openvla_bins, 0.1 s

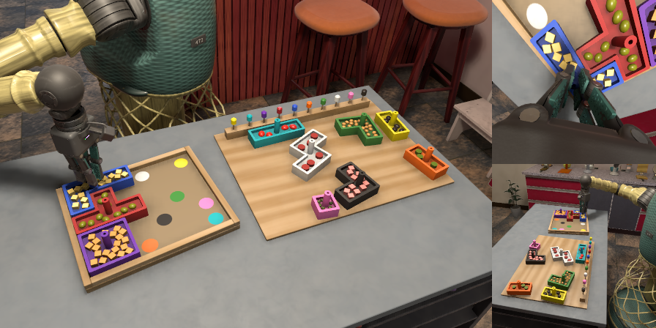R -360 22 942, -2 73 69, -35 64 -69, 11. Base. Camera 748, 2 -73 -69

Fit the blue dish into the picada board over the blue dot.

128 129 129 128 128 128 16 128 128 128
